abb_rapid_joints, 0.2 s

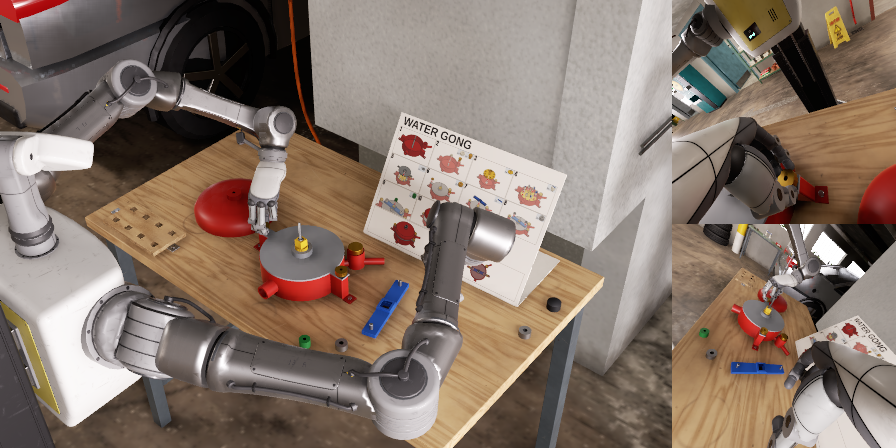R joints 47 79 -33 99 112 -73 -39, 613 -400 174, 0 0 -100, 39 92 0, 24, tips 15 23 122, 17 78 124, 7 47 80, -11 44 72. L joints 98 35 -125 62 -18 80 46, 618 100 82, -1 0 -100, 86 50 0, 18, tips 16 -33 133, 26 -67 135, 6 -68 134, -11 -46 60. Torso joints 676. Base. Camera -378 -1061 1273, 57 54 -62, 66 -75 -3
T_ROB_R: MoveAbsJ [47.0,78.6,-32.6,98.9,111.8,-72.5,-39.3], vmax, fine, tool0;
T_ROB_R: g_MoveTo 23.8;
T_ROB_R: Set_thumb [15.1,22.5,121.8];
T_ROB_R: Set_index [17.2,78.2,123.6];
T_ROB_R: Set_middle [6.9,46.8,80.2];
T_ROB_R: Set_ring [-10.7,43.9,71.5];
T_ROB_L: MoveAbsJ [97.8,35.3,-125.1,62.1,-18.4,79.6,46.3], vmax, fine, tool0;
T_ROB_L: g_MoveTo 18.0;
T_ROB_L: Set_thumb [15.8,-33.4,133.5];
T_ROB_L: Set_index [25.8,-67.2,135.1];
T_ROB_L: Set_middle [6.0,-68.0,134.5];
T_ROB_L: Set_ring [-11.0,-46.4,60.2];
Set_torso [676.2];
Set_base [0.0,0.0,0.0];

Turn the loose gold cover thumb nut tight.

T_ROB_R: MoveAbsJ [47.0,78.6,-32.6,98.8,111.8,-72.5,-39.4], vmax, fine, tool0;
T_ROB_R: Set_thumb [14.4,22.5,121.7];
T_ROB_R: Set_index [17.2,78.4,123.6];
T_ROB_R: Set_middle [6.9,46.8,80.3];
T_ROB_R: Set_ring [-10.7,43.9,71.6];
T_ROB_L: MoveAbsJ [97.9,35.8,-125.0,63.0,-18.4,78.2,47.0], vmax, fine, tool0;
T_ROB_L: g_MoveTo 3.2;
T_ROB_L: Set_thumb [15.8,-39.4,131.5];
T_ROB_L: Set_index [24.8,-64.2,134.1];
T_ROB_L: Set_middle [6.0,-65.0,133.5];
T_ROB_L: Set_ring [-11.0,-46.2,59.9];
